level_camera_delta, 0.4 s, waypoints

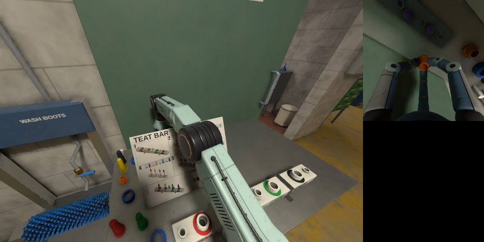R -113 517 568, 0 100 1, -90 1 -44, 17, tips 0 -16 146, 15 8 146, -15 9 146. Base. Camera 574, 0 56 83, 100 0 0

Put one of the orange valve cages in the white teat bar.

R637463522499498500485t500508496i490494495m510495495 B500500500
